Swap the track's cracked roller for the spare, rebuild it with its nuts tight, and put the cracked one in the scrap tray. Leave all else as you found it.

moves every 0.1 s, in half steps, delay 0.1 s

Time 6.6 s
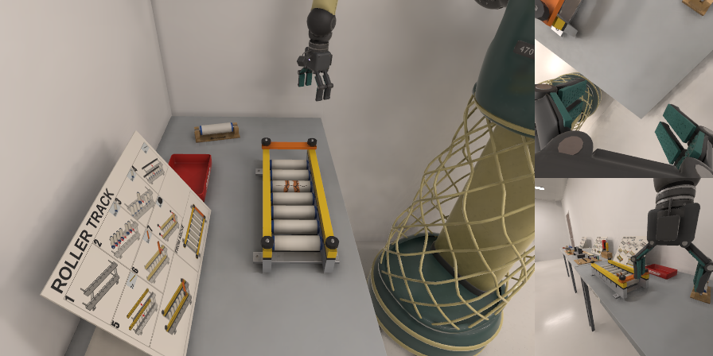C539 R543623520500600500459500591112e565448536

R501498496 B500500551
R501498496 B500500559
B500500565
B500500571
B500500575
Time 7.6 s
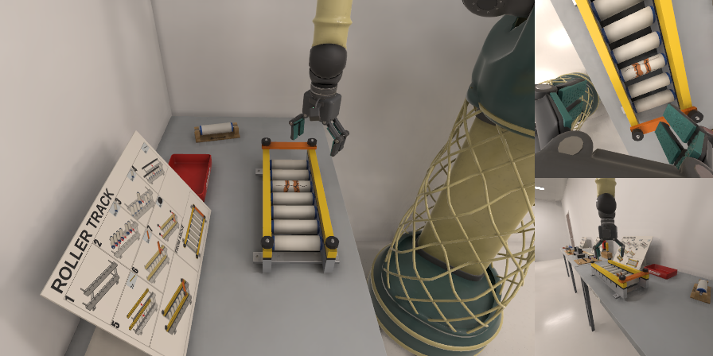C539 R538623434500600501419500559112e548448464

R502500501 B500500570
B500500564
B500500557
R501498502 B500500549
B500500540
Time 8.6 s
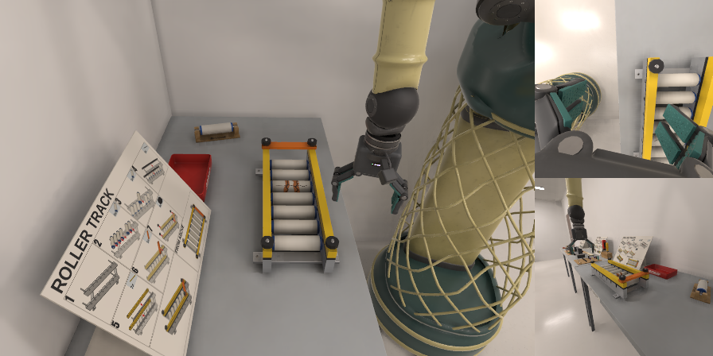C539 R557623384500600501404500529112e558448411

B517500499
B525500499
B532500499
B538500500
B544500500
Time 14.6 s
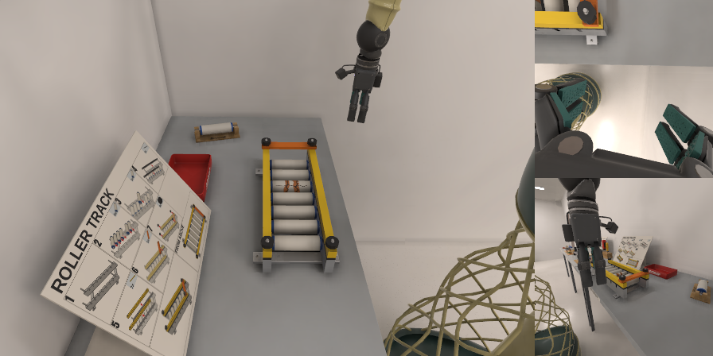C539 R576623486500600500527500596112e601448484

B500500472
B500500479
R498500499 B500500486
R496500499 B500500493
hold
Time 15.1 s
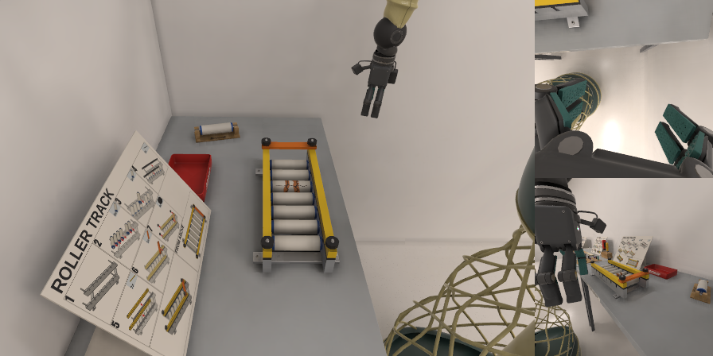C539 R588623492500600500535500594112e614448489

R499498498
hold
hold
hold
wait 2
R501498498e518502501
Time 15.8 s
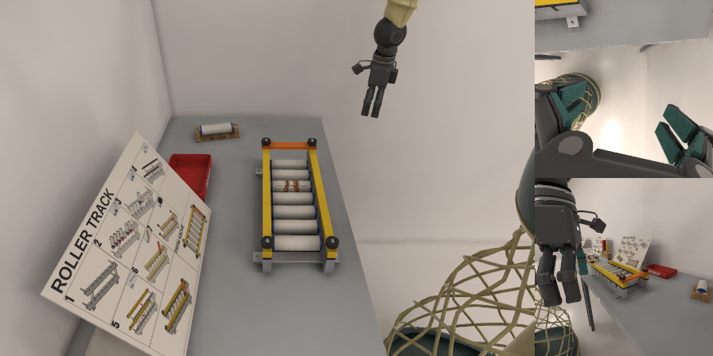C539 R588623492501600500535500594112e615448489

Re531506502
Re539508503
R500496500e539508501
Re544512500
Re550516500
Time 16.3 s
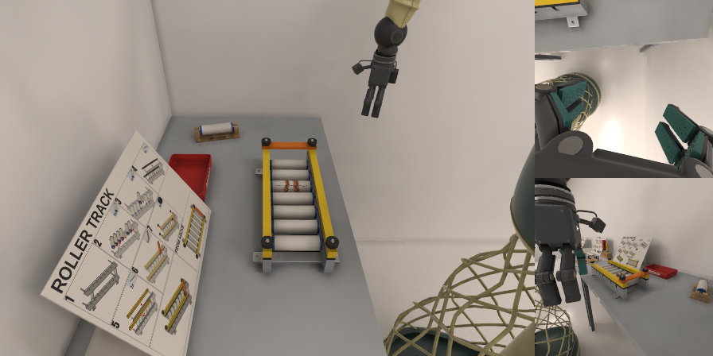C539 R588623492500600500535500594112e622450489

Re552518500
R500498500e551520498
Re551520498
Re549522497
Re545522494
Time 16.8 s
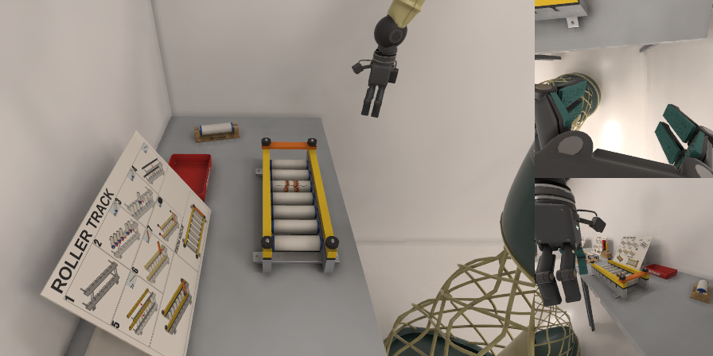C539 R588623492500600500535500594112e635455489

Re543524494
Re543524494
Re541526493
Re538524492
Re529520494
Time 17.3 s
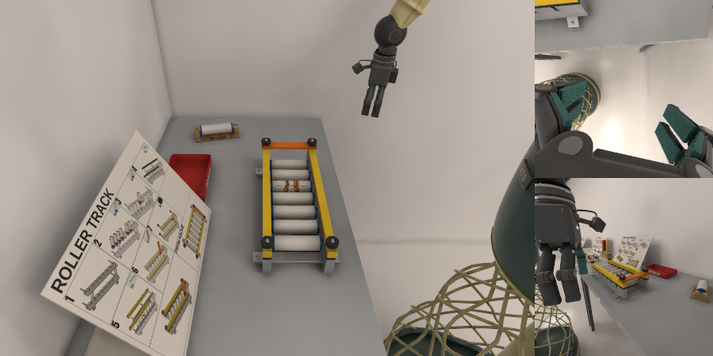C539 R588623492500600500535500594112e647461487

R500502500e520516495
R498502499e515514498
Re509510498
hold
hold
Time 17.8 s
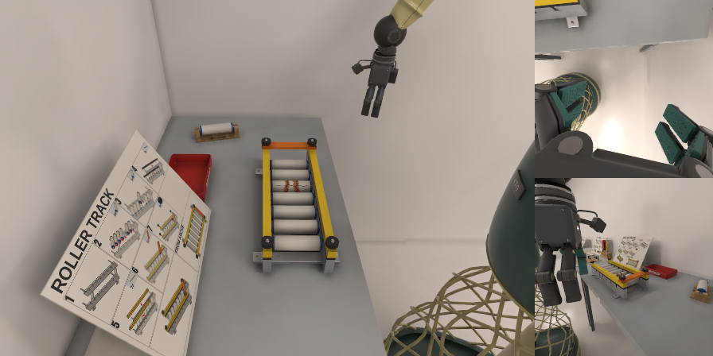C539 R588623492501600500535500594112e653465486

hold
hold
R477496485500506500460
R452492472500512500460
R430494460500516500460
R418498452500518500460e420498475
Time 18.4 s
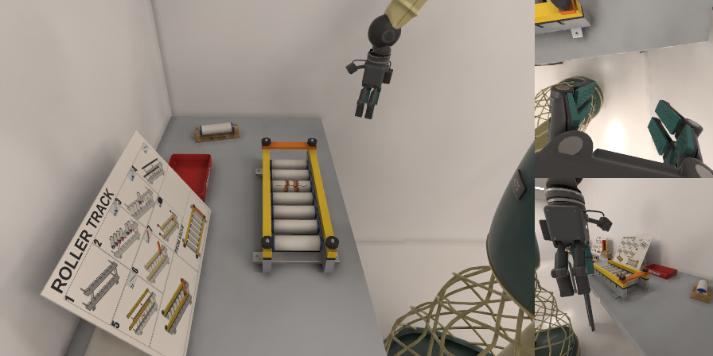C539 R581622488501600500541500591081e648464484

R410500450500520500474e414502474
R408500449499520502500
R407500447499518502500
R408498445499518502500
R411500448499520502500
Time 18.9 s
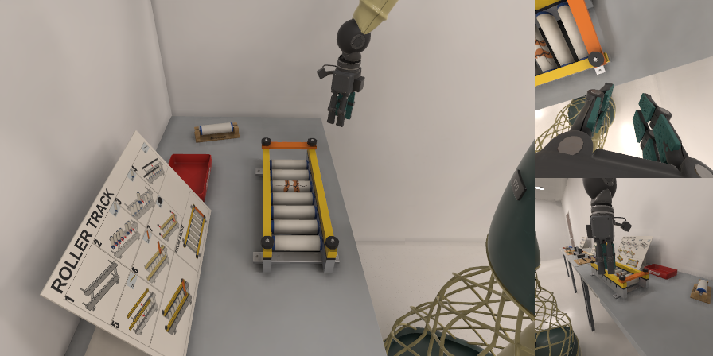C539 R556622474501600500556499583044e624463474

R417502454498520501500e433514473
R435510465498516501500e445516482
R457516477499512502500e456516486
R479512488499508502500
hold
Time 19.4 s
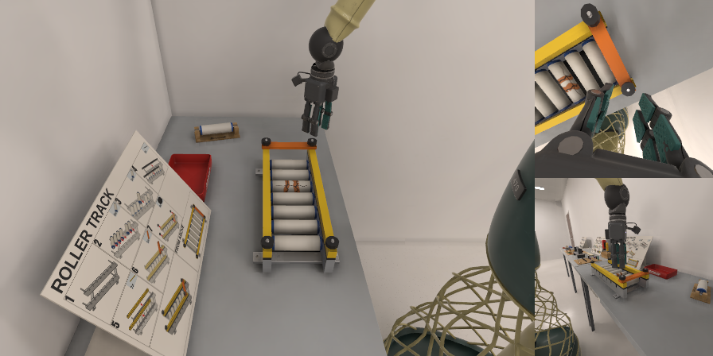C539 R540624465501600500568499574044e606466466

hold
hold
hold
hold
Re504504509
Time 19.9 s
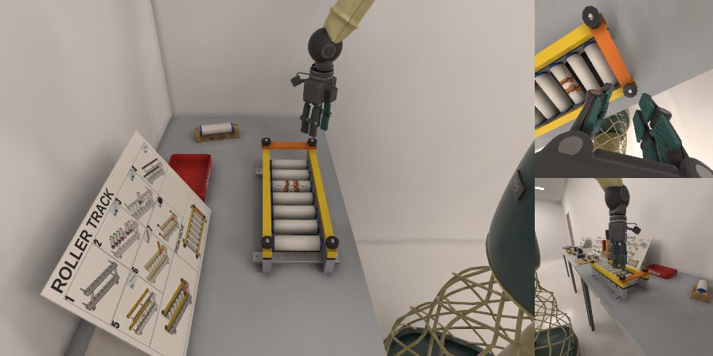C539 R539625464500600500569500573044e606467466

R502500501e514512531
Re522518546
Re527524551
Re527526553
Re526530555
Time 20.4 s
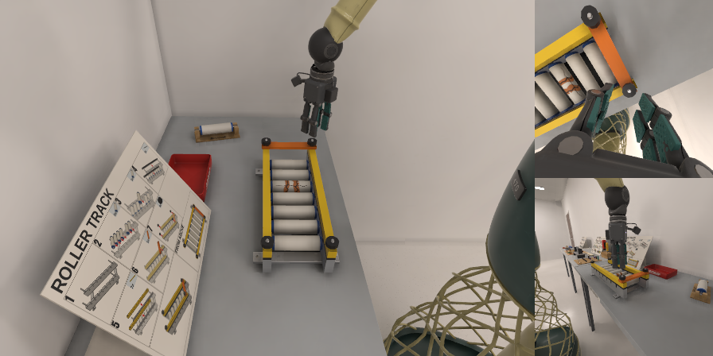C539 R539625464500600500569500573044e610470474

Re528532556
Re527538558
Re529540558
Re529544558
Re529548558
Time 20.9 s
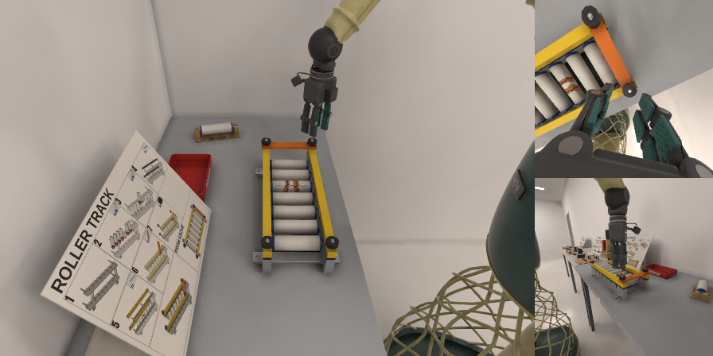C539 R539625464500600500568500573044e618479489

Re528552556
Re528556556
R500500500e527558553
Re525560551
Re526564549
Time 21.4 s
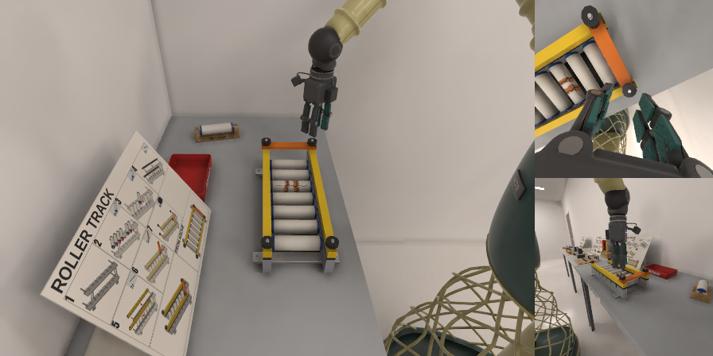C539 R539625464500600500568500573044e625493505

Re524566546
R500500500500502500500e522564541
Re520564539
Re519566536
Re518564532
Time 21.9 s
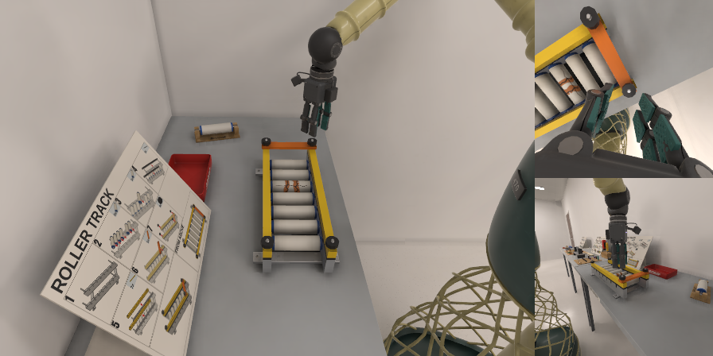C539 R539625464501600500569500573044e632511517

Re517566530
Re513564527
Re510560522
R500502500e511560520
Re510558517
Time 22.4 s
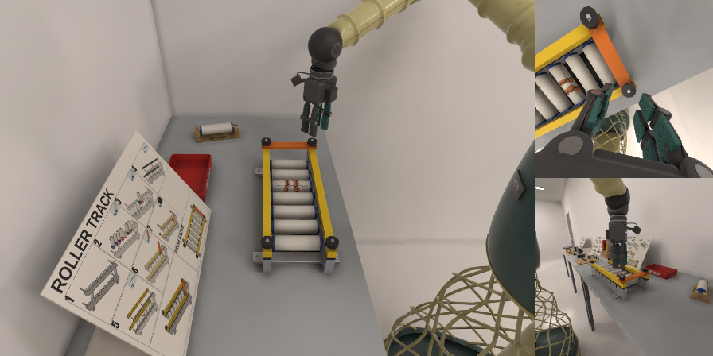C539 R539625464501600500569500573044e635528525

Re512560518
Re510558515
Re509556513
R501500498e506552510
Re504550507
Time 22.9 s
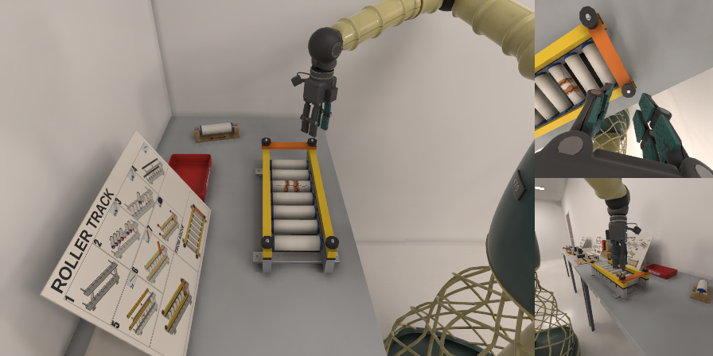C539 R539625464500600500569500573044e638544529

R500500500e503542505
Re501526502
hold
hold
hold
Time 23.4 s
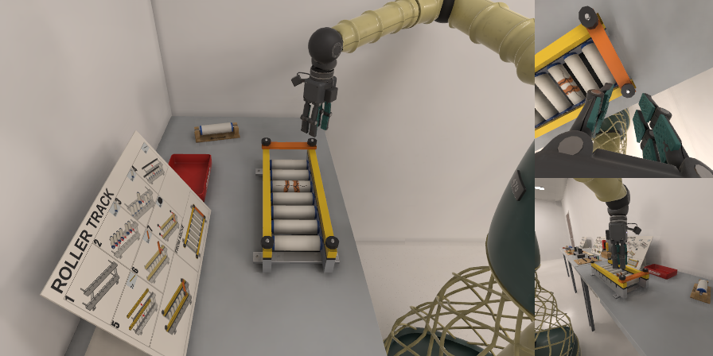C539 R539625464500600500569500573044e639552530

R501518504
R499538510500502500500
R499550510
R500550508
R501542504e499520502
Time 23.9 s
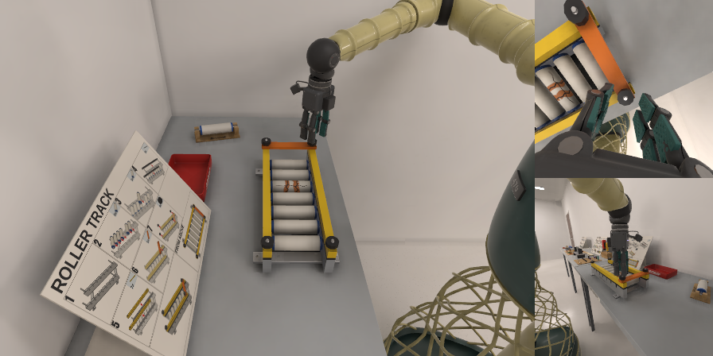C539 R539632466501600499569500572044e639554530

R500532500
R501516498
R501504498
hold
R500498500500500500460
R500500500500500500460
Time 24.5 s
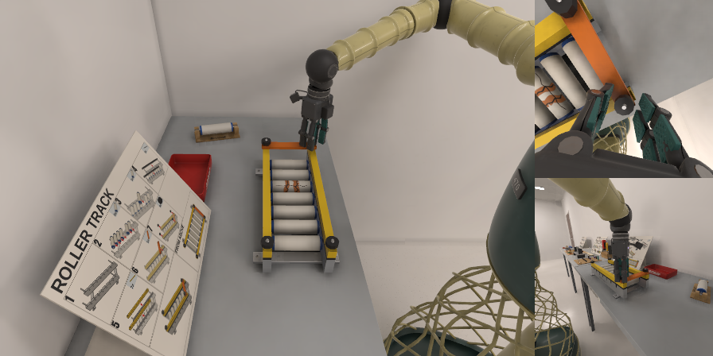C539 R539639467500600499569500572044e638557531

R501500498500500500460
R501500498500500500475
hold
hold
R501498498502458499500
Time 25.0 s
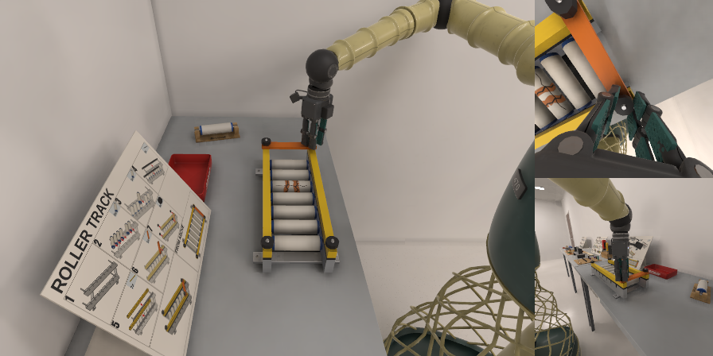C539 R539639467500600499569500572024e638557531

R501498498502414499500e496498499
R501498498502398499500
R501498498502398499500e496502499
R501498498502398499500
R501498498502398501500e500502500
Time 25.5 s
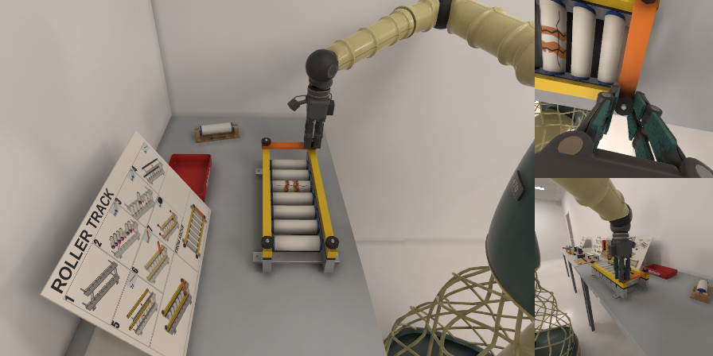C539 R539639467500600500497500600024e638557530

R501498498502398501500
R501498498502398501500
R501498498502398501500e500498500
R501498498502398501500
R501498498504398501500e498502499
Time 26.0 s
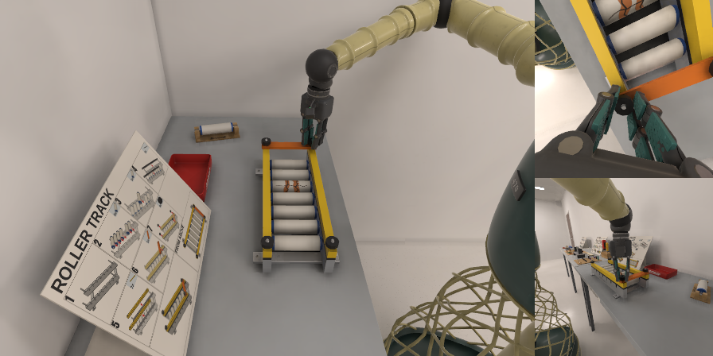C539 R539639467501600499421501562024e638556530

R501498498504398501500
R501498498502398501500e502500501
R501498498502398501500
R501498498502398501500e502500501
R501498498500398500500
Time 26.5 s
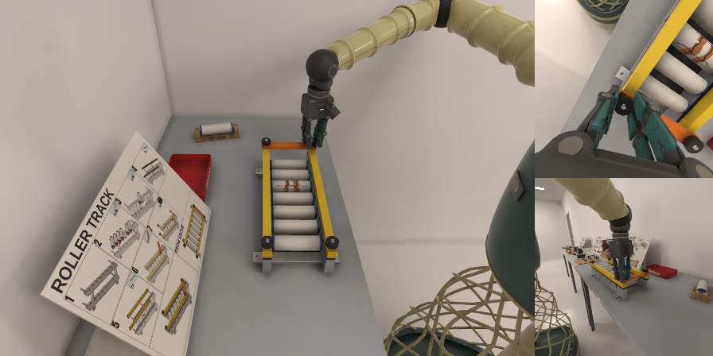C539 R539639467500600500408500461024e638556530

R501498498500398500500e502500501
R501498498500398500500
R501498498500400500500e502500501
R501498498502400501500
R501498498502398501500e502502501
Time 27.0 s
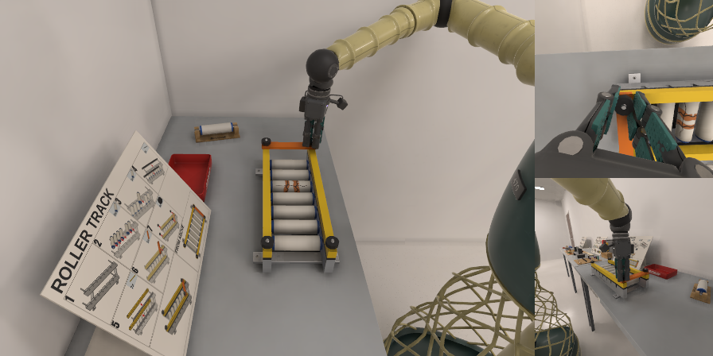C539 R539639467500600500479500402024e638556530

R501498498502404501500
R501498498502440501500
R501498498502480501500
hold
hold
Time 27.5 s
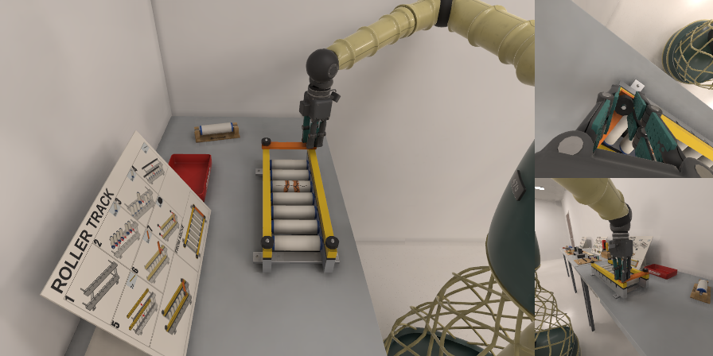C539 R539639467500600499533499406024e639555530

R501498498502500501513
hold
hold
R501500498500500500500
R501500498500522500500
R500500500500562500500e498504499
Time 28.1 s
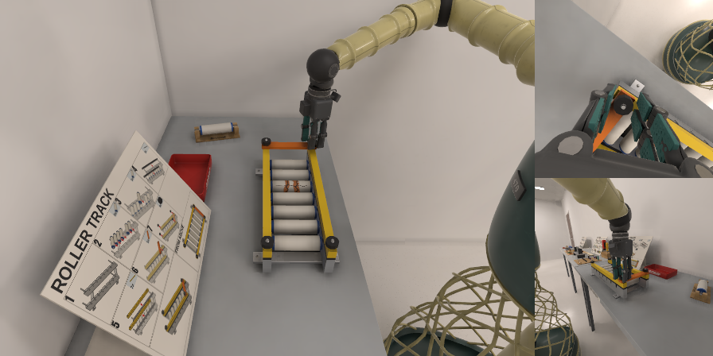C539 R539639467499600500533500406037e639555530

R500498500500590500500
R500500500500598500500e498504499
R499500498500598500500
R501500498499598502500e502502501
R501498498499598502500
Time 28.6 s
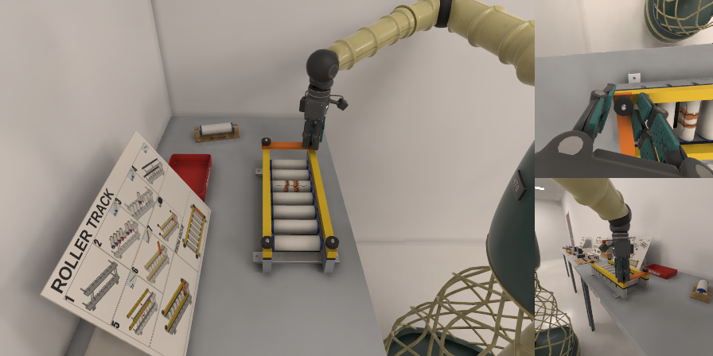C539 R539639467500600500458500409037e638556530

R501498498498600499500e498504499
R498498499500600500500
R500500500500600500500e498504499
R501500498500602500500
R501500498500604500500e498500499
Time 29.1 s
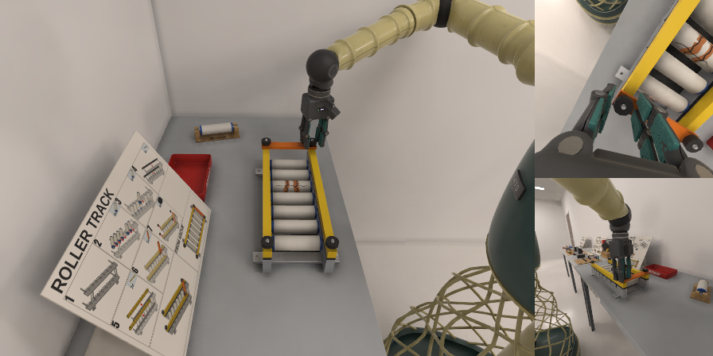C539 R539639467500600501402500480037e638556530

R501498498499602502500
R500498500499602502500e504502501
R500498500500604500500
R501502498498604499500e496506499
R499500498498602499500
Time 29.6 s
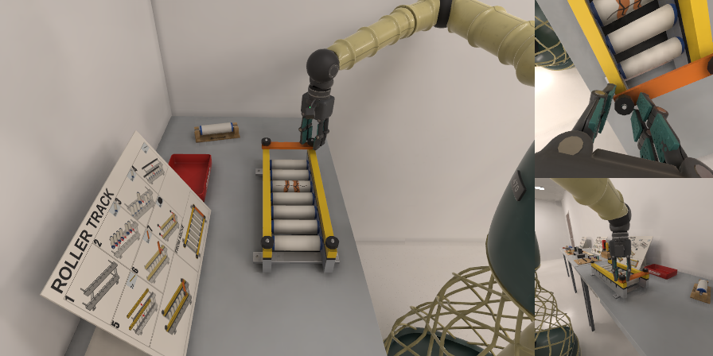C539 R539639467500600501429500571037e638556530

R500500500500604500500e498504499
R500498500500604500500
R501500498500602500500e500502500
R501498498500604500500
R501498498499604502500e504504501
